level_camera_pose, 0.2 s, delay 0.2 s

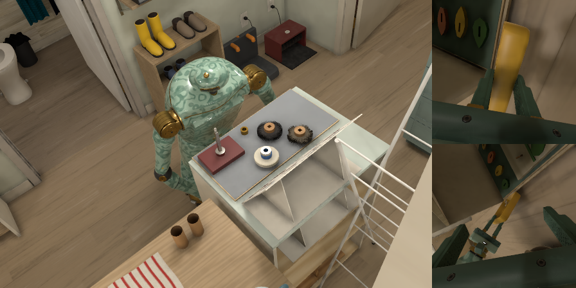R -157 1865 1153, 81 57 15, -56 82 -10, 110. L 73 1974 1329, 29 88 -38, -53 47 70, 29. Base. Camera 2113, -12 76 64, 99 15 0
R461966538581557515444582490110 L518993582529588462447547570029 B500500500

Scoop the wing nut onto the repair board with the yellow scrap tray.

L517996585534583455450556566019
